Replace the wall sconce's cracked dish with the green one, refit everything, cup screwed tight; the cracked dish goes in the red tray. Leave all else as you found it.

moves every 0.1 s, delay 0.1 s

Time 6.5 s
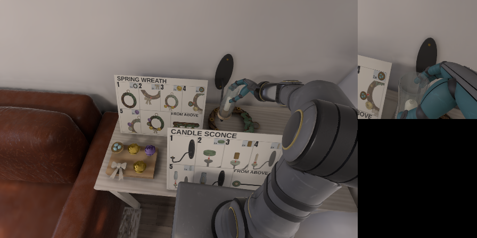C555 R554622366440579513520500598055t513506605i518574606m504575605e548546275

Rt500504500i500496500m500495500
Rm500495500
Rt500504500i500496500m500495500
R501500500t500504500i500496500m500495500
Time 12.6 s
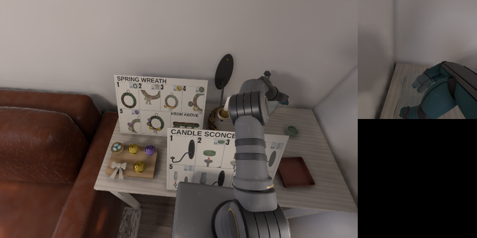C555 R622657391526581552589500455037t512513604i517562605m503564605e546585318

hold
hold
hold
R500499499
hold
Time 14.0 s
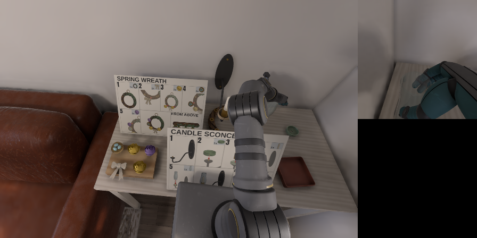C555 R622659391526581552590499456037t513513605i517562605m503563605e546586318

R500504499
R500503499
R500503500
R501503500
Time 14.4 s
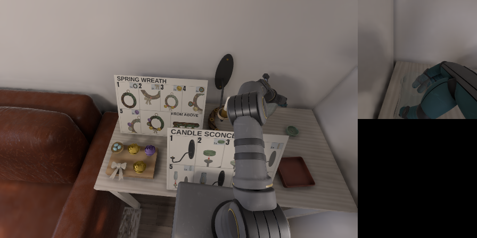C555 R622660391526581552590499456037t513513605i517562605m503563605e546587319

R501504500
R500499500t499515498
hold
hold
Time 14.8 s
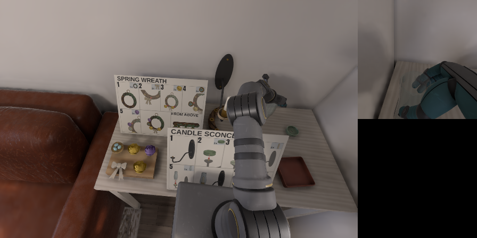C555 R622660391526581552590499456037t514513605i517562605m503563605e546587319

hold
R501500499
hold
Rt500513498i500494499m501495499
Rt500505500i500497500m500498500
Rt500499500i500501500m500501500
Rt500499500i500501500
Rt500499500i500502500m500502500
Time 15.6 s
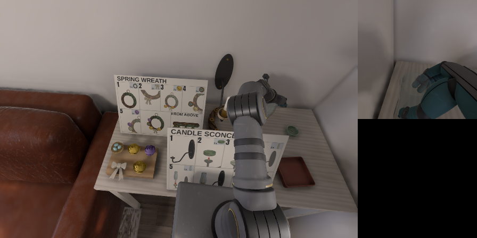C555 R622660391526581552590500456041t514510605i517564605m503564605e546587319

Rt500498500i500502500m500503500
Rt500496500i500505500m500505500
Rt499494500i500507500m500507500
Rt499496500i500506500
Rt499499500i500504500
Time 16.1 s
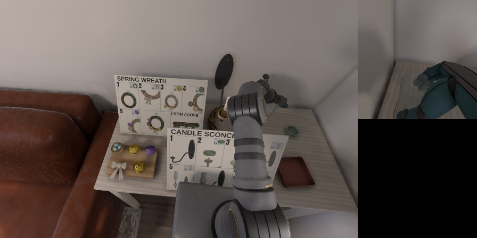C555 R622660391526581552590499456051t513506605i518569605m503570605e546587319

hold
hold
R496489493t500497500i500504500m500504500
R493478485
R489469479
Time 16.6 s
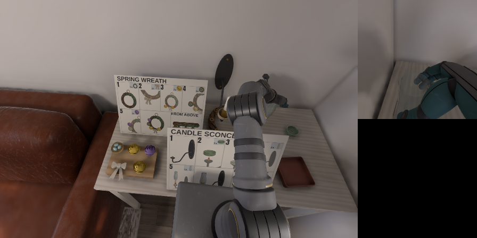C555 R621660390526581552590499456055t513505605i518573605m503573605e545586318

R489467477t500501500i500497500m500497500
R488464479499498500500t500507500i500491500m500490500
R486462481499496500500t500510500i500489500m500489500
R476460481499493500500t500510500i500496500m500495500
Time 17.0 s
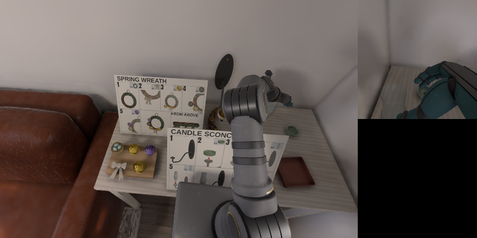C555 R617647382526581552590499456054t513505605i518572605m503572605e539574312

R466460480499492501500t500499500i500499500
R457464478499492501500t500503499i500495499m500497499
R452469477498492501500t500500499i500498500m500498500
R448474476498492500500t500502500m500499500e491469451
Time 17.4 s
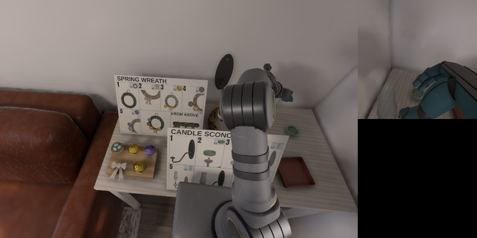C555 R603632374520582554594500466039t513512605i518564605m503565605e531557294

R446477476499492500500t500507499i500496500m500497500
R446481477499492501500t500502500i500499500m501500500
R445483478499493501500i500501500
R444486478498493501500m500501500
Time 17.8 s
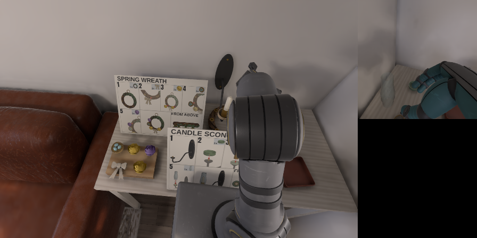C555 R586624366514582555597500475033t513516604i518562605m503563605e531549280

R443488479498492500500
R444491481498490500500
R448495485499490500500
R460500491499490500500
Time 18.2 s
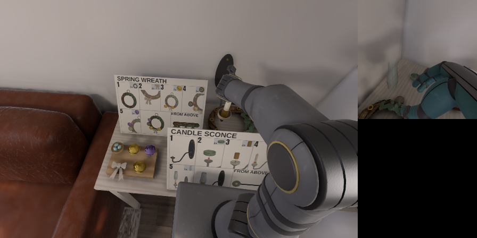C555 R565620358508583555599500486036t513515604i518564605m503564605e542544266

R474504497499491500500
R488504500
R496502501499497501500
hold
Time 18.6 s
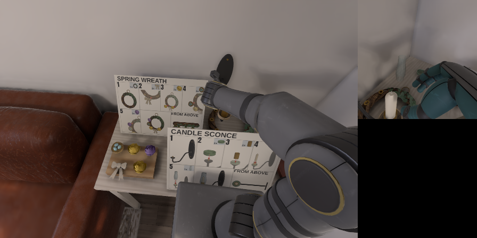C555 R553621356502584554600499497036t513515604i518564605m503564605e545544264

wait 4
R501500501
hold
hold
hold
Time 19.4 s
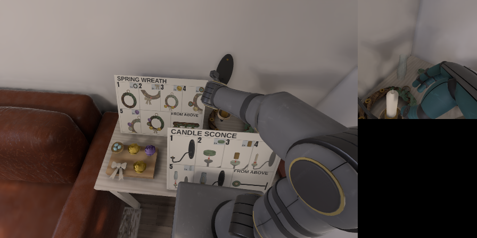C555 R553621356501584554600500498036t513515604i518564605m503564605e545544264

R501508504
R502516508
R502522512
R502524515
R502524516
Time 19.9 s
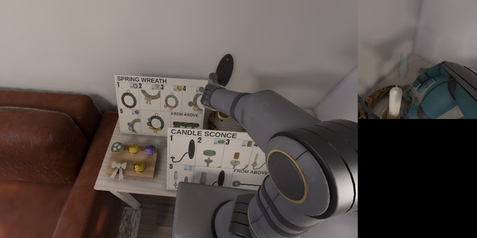C555 R553625358501584554600500498036t513515604i518564605m503564605e539544267

R501523516
R501520513
R501515510
R501509506
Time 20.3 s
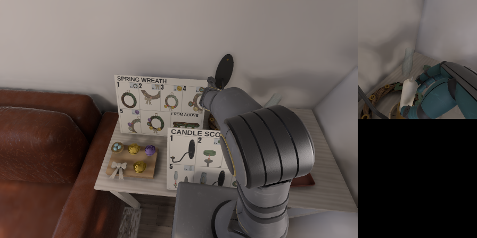C555 R553634364501584554600500498036t513515604i518564605m503564605e527548275

hold
hold
Rt500503500i500497500m500498500
Rt500505500i500495500m500495500
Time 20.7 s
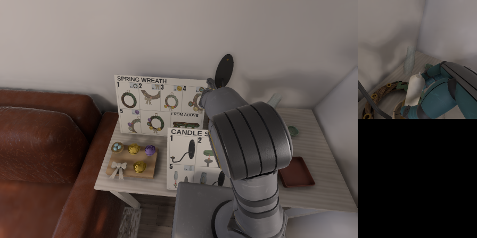C555 R553636365501584554600500498036t513515604i518564605m503564605e524550277

Ri500495500
Rt500504500i500495500m500495500
Rt500504500i500495500m500496500
Ri500495500m500496500
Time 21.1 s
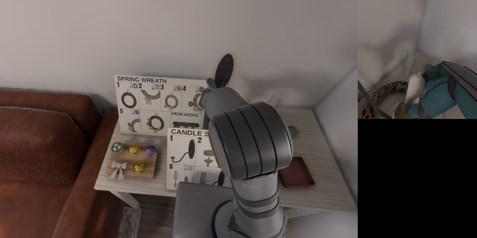C555 R553636365501584554600500498025t513520604i518558605m503558605e524550277

Rt500504500i500495500m500495500
Rt500504500i500495500m500496500
Rt500502500i500494500m500495500
R501500500i500498499m500500499
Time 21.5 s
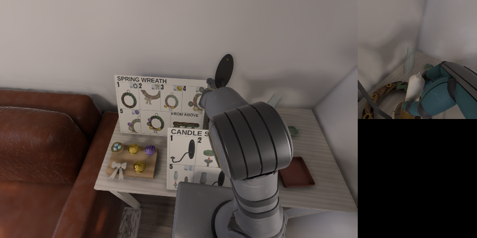C555 R553636365501584554600500498018t513522605i518553606m503553605e524550277

Rt500507498i500496498m500499499
Rt501512497i500495498m500499499
Ri500494498m500498499
Rt501511497i499493498m500496499
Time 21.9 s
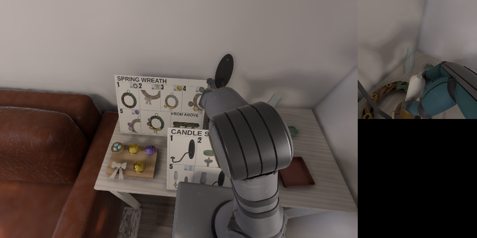C555 R553636365501584554600500498016t513524604i518552605m503554605e524550277

Ri499492498
hold
hold
R501486500
R502473500500501500500
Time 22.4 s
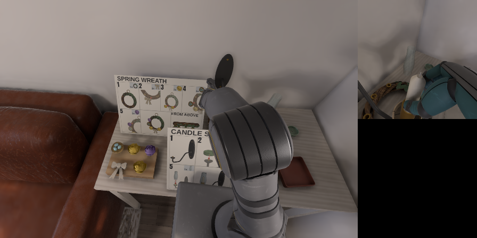C555 R553636365501584554600500498016t513524604i518552606m503553605e524550277

R508469501500505500500
R516478501499510500500
R530492503498514500500
R542505504498515500500
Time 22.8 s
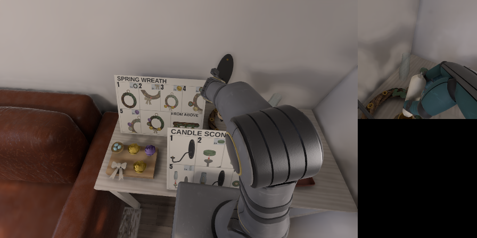C555 R557627365505585553600500490016t513524604i518552606m503553605e529547274

R552517504498514499500
R556524504499513499500
R557528504499512500500
R556531504499511500500
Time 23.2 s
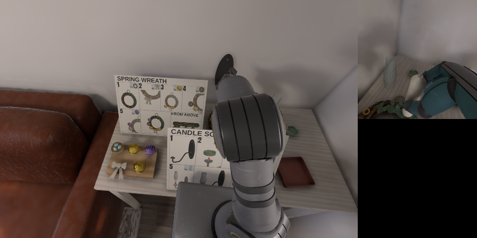C555 R576633367515586549596499472016t513524604i518552606m503553605e526552283

R554534503499511500500
R553537503499511500500
R551540503499511500500
R549542503499510500500
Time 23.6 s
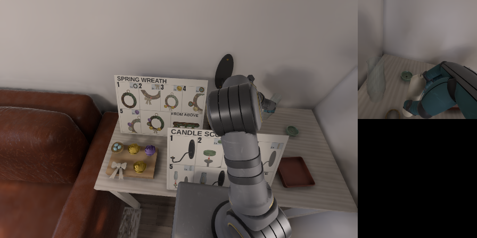C555 R596646368522587545591499459016t513524604i518552606m503553605e527561298

R545545503499510500500
R540548503499511501500
R532549502500512501500
R524547502500511500500
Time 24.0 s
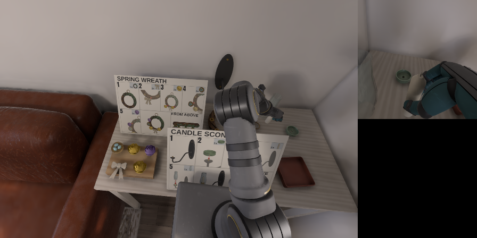C555 R612663369528588540584498446016t513524604i518552606m503553605e535575312

R514539501500508500500
R507530500500506500500
R503516500
R501507500
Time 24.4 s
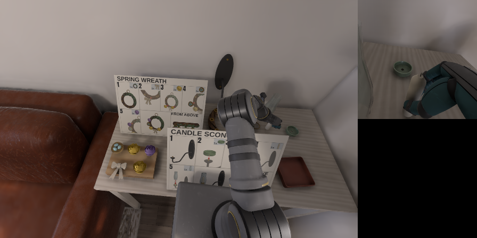C555 R618677369531588536578498438016t513524604i518552606m503553605e540589319

R500501500
hold
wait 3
R500499499
hold
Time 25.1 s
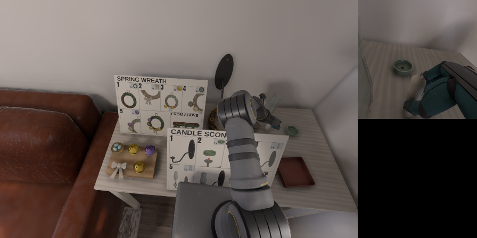C555 R618678369532588537578498437016t513524604i518552606m503553605e540590320

hold
hold
R501502501500500499500
R501504501501500498500
R501506501
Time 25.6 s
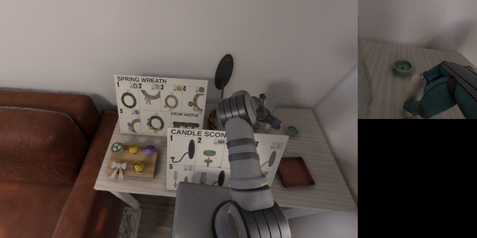C555 R618678369532587537578497437016t513524604i518552606m503553605e540590320

R501506500t500507498i500494498m500497499
R500505500t500503500i500498500m500499500
Rt500499500i500501500m500501500
Rt500499500i500502500m500502500
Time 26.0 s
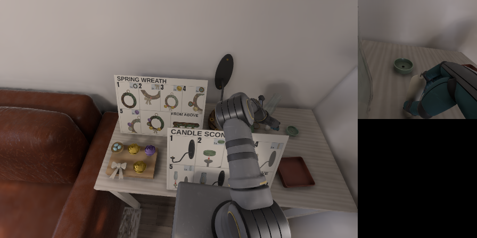C555 R618680369533587537578497437017t513523605i518553606m503553605e540593320

Rt500498500i500502500m500502500
Rt500498500i500502500m500503500
Rt500495500i500507500m500506500
Rt500496500
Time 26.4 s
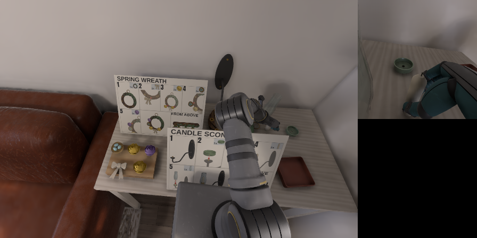C555 R618680369533587537578497437022t512521604i518555606m503556605e540593320

hold
hold
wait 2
R496488494t500497500i500503500m501503500
R491476488
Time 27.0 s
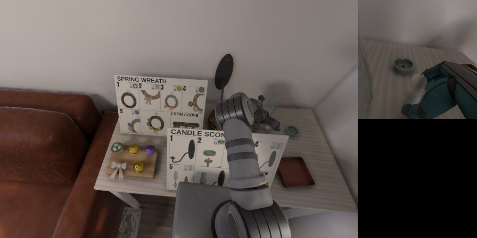C555 R618680369533587537578497437030t512518604i518561606m503561605e540593320

R487466483
R485464483500501501500m500501500
R480460487496504504500t500496500i500503499m500504500
R474456493493508507500e503463480
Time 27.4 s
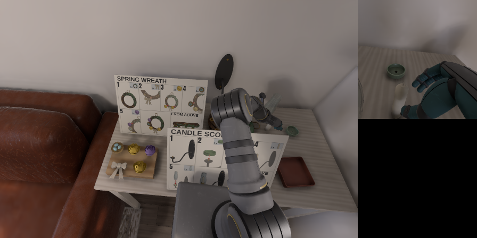C555 R613670364533586538578498437036t512515604i518564606m504564605e534582316

R464455498491509509500e504467480
R456457501491509509500i500501500e500474482
R448461503491508509500
R445464504492508508500
